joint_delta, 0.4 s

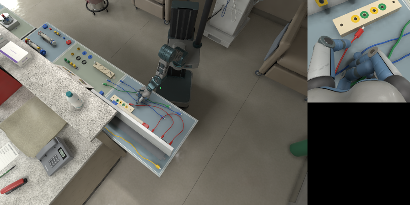R joints -2 32 34 134 21 -24 163, 533 -302 823, 33 -57 -75, -90 4 -43, 16, tips 0 -39 157, -17 0 125, 0 -4 145, 23 0 95. Torso joints 579. Base. Camera 1176 -28 2247, -40 -9 -91, -15 99 -3

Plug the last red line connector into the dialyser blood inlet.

R505510504480491517472485t500500501i496500496m500496497r501500503 B500500500
